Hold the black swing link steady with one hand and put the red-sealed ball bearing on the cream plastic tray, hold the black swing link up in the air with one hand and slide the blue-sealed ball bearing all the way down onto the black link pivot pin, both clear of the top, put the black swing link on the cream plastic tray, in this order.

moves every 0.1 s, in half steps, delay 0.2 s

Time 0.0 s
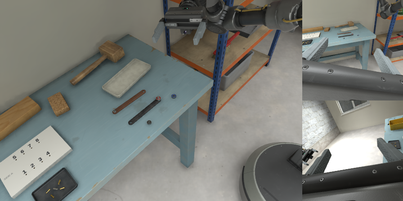C550 R505597382461507408409513539110e558640473 L568633282448507585583529548110e668641219

hold
R498504502500502498500 L498502506502500498500
R496508504502506496460 L494504514506500494500
R490518506504514490460 L485510531512498486500
R484528511507522484469 L478516549517496479460
R479538515507528478500 L470522563523496473460
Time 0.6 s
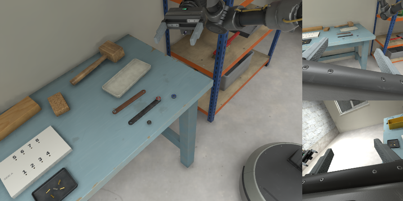C550 R504598383459508409410514542089e558640474 L567634283448506585583526549110e667642219

R477544519509532476500 L466522569525496469460
R477546519509534476500 L464524571527494467460
R479544519509534476500 L464524571527494467472
R479544519509532476500 L466526571527494467500
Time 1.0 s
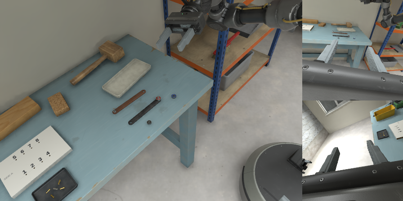C550 R500605385445520419422524558066e559638476 L562638295447504585585503553060e661648225

R481544519509532476500 L466522569525494469500
R479546519511534476500 L466524571527494469500
R481546519511534476500 L464524571527496469500
R481546521509532474500 L464526571527496467500
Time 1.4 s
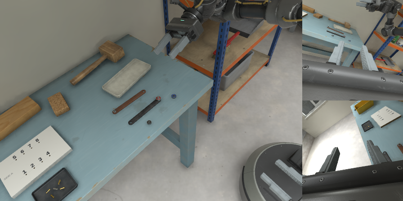C550 R496614389433534434442532575066e558630479 L555642309444501583580475554039e654657234

R483544521509532474500 L464524571525494467500
R483544521509532474500 L466526571527494467500
R483544521511534476500 L466524571527494469500
R485544521509534476500 L466526569527494469500
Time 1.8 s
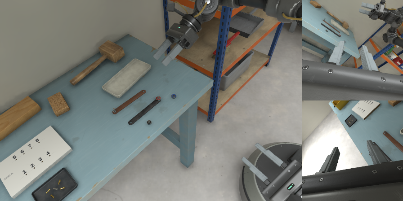C550 R492623393428550452466535587066e555614481 L548647324442499581570449550039e647664246

R485544521509532476500 L464524571525494467500
R485544521509532476500 L464526569525496467500
R485544521509532474500 L464526571527496467500
R487544520509534474500 L468524565525494469500
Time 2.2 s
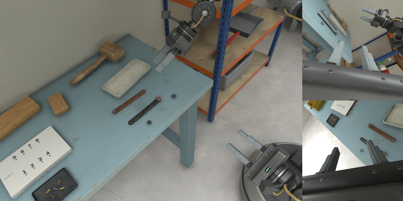C550 R489632397428564471491533594066e552585478 L542652337439498579555427541039e641670259

R489544518509532474500e467432425 L472520557521494473500
R489542520509532476500e467448425 L479514543515496481500
R489542520509532476500e467462425 L487510528510498488500
R489542520509532476500e467468425 L492506512506498494500
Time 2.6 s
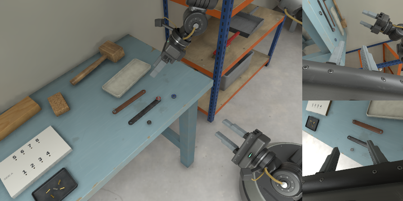C550 R486640401436576490517526595066e546566464 L536657349436498577538413529039e637673272

R489542518509532474500e467480427
R489542518509534474500e467488427
R491540518509532476500
R491538518509530478500
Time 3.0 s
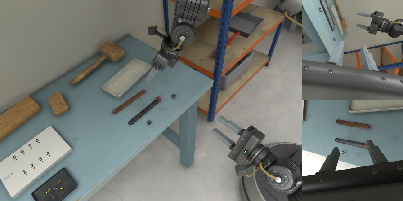C550 R484649405450586508541516590066e540560450 L534657352435497576535410526039e636674276

R493532516507526480500
R494526512507522484500
R496516508506514490500
R498508504502508494500
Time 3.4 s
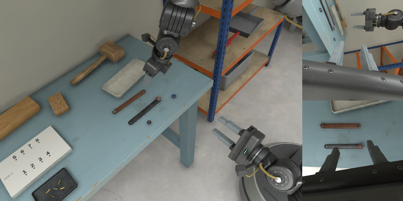C550 R482656408466592521560504580066e534560438 L534658352435497576535410526039e636674276

hold
hold
hold
hold
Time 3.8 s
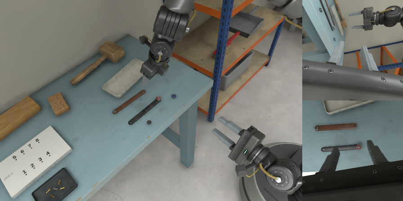C550 R482658409471593524564500577066e532561434 L534658352435497576535410526039e636674276

R504514500502500500460
R508532500500500500460
R514562502500498500460
R516584501500498500467
R518594501
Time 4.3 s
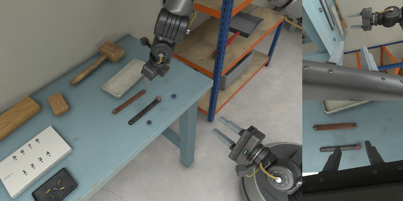C550 R482660409471593524564500577049e531562434 L534657352435497576535410526039e636674276

R514586500
R510568500
R506552500
R504534500
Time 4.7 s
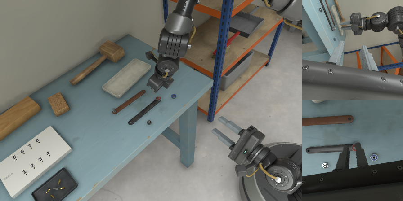C550 R485677409471593524563499578016e527571431 L534658352435497576535410527039e636674276

R502522500
hold
hold
R500500500
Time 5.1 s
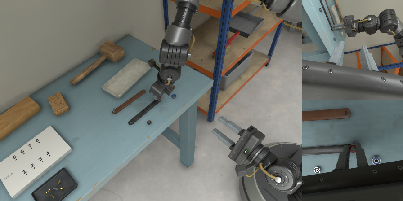C550 R486685409471593524563500578016e525576430 L534658352435497576535410527039e636674276

hold
hold
R500500500500500500484
hold
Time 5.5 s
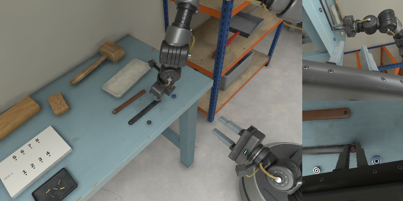C550 R486685409471593524563500578016e525576430 L534658352435497576535410526039e636674276

hold
hold
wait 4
R500490500 L496502508502500496500
R500484500 L493504516506500492500
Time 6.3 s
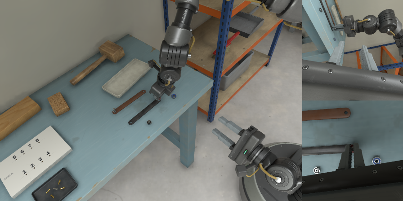C550 R486685409471593524563500578008e525576430 L534658352435497576535410526039e636674276

R500484498 L495504516e492492498
Le489480470
R500494498 L500500500e486466448
Le482462447
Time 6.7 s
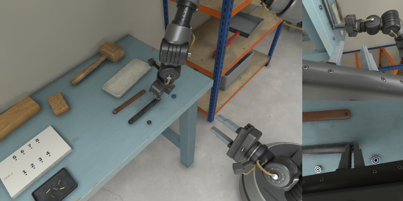C550 R486683409471593524563499578008e526575430 L533658355435498576531408524039e635674277

Le480458447
Le478456451
R502490500498498502500 L498502508504498496482e477462473
R502472500498496502500e509488518 L487510528512498486500e478484513
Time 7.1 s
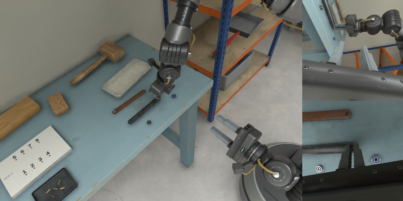C550 R486683409471593524563499578008e526574430 L533658354435498576531408524039e631667268

R502456496500490502500e513478524 L476518553519496477500e478508553
R502454494500482500500 L468522569525496471500
R502464492500474500500 L468524569525494469500
R504474488500466500500 L470522561523496471500e478506569
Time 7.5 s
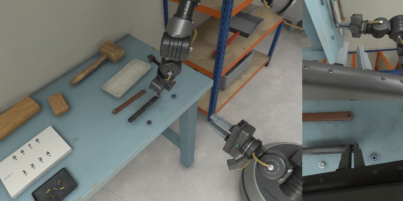C550 R486677409469592522559500580008e527572433 L530661361434498575521404517021e627663268

R503482484500462500500 L476518551519496475500e482500557
R505486484500460500500 L483512535513496484500
R505486484500458500500 L491510524508498490500
R505484484498458502500
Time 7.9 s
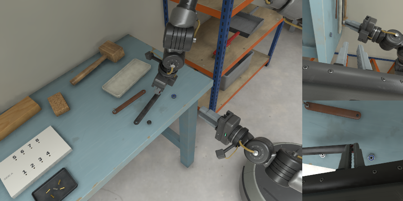C550 R487673406466593515540500592008e530569437 L525665372432500573503400502021e623665282

R505484484498458502500 L500500504502500498500
R505486484500460500500
R505486484500460500500
R505486484500460500500
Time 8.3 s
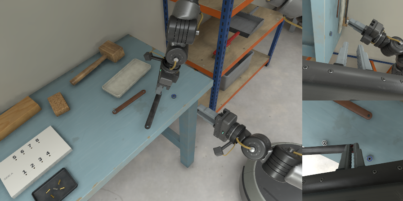C550 R487670403462592505512500599008e533568444 L524665375431500572500400500021e622665286

R505486484498458500500
R508486486498458500500
R507484484498458500500
R507484484500458502500
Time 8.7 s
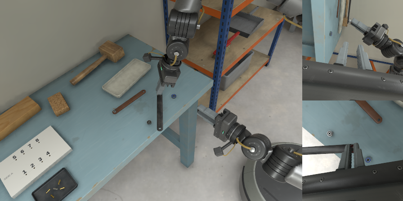C550 R488668400463593495485500599008e535568449 L524665374431500572500400500021e622665286

R507486482500458500500
R507486484500460500500
R508486486498460500500
R508484486498458500500
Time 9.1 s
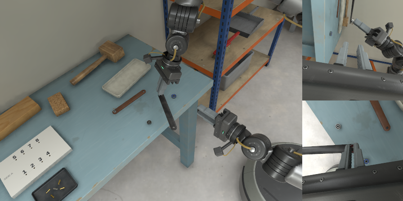C550 R490665397466593484458500591008e538569455 L524665374431500572500400500021e622665286

R510486486500460500500
R508486486500464500500e504506510
R506490488500472500500
R504492492498480500500
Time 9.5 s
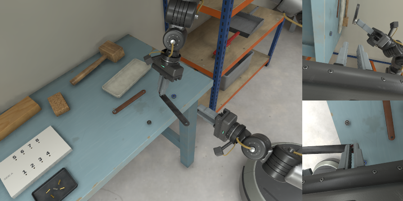C550 R491663395471593476435500576008e540570458 L524665375431500572500400500021e622665286

R504496496498488500500
hold
hold
hold
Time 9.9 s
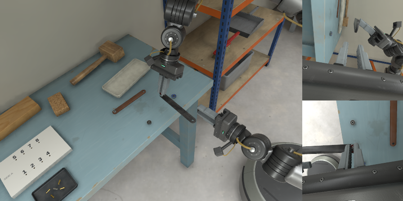C550 R492662393474592472426500567008e541571460 L524666375431500572500400500021e622665286

hold
R500498500 L496500496
L488500492
L476500487
L465500481500502500500
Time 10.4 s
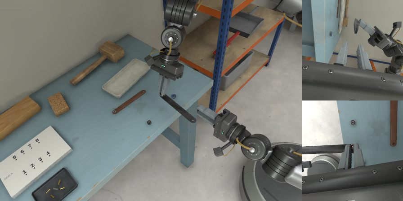C550 R492662393474592472426500567008e541571460 L523666374431500572500400500021e622665286

L459500477
L461500477500502500500
L469500483
L480500489
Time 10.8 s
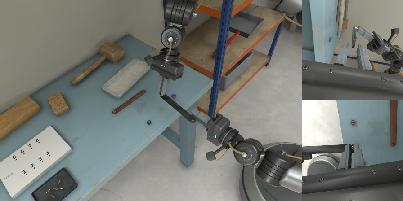C550 R492662393474592472426500567008e541571460 L517666371432500573500400500021e619662287

hold
L498500498
hold
L500500498500500500478
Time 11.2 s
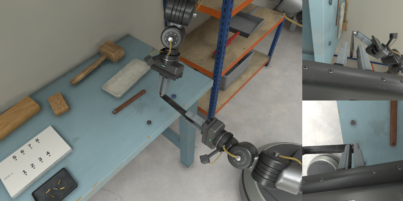C550 R492662393474592472426500567008e541571460 L513666369432500573500400500021e616658288

hold
hold
hold
hold
hold
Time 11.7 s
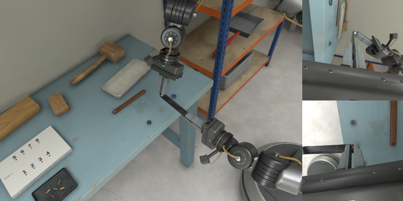C550 R492662393474592472426500567008e541571460 L513666369432500573500400500004e616658288

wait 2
R502498500502500500526
hold
R502498500500500500500
R500500500
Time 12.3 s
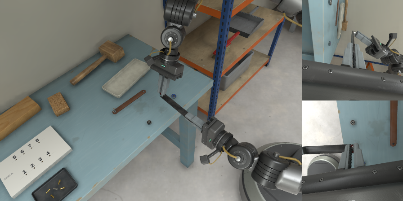C550 R492662393474593472426500567008e540570459 L513666369432499573500400499004e616659288

R500500500
hold
hold
hold
